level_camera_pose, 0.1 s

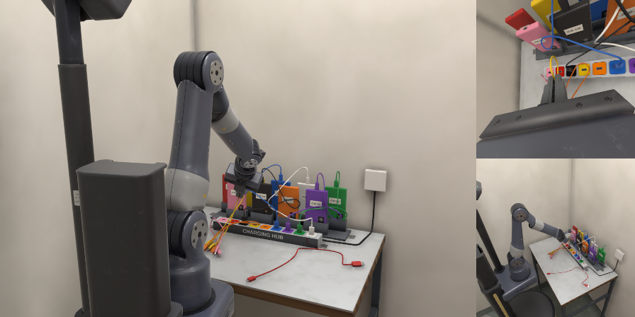R 2 435 1383, -11 75 65, 93 30 -19, 2. Base. Camera 590, 0 22 97, 100 1 0
R500609596489575565593530481002 B500500500

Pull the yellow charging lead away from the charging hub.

R497596593485577562592533482000
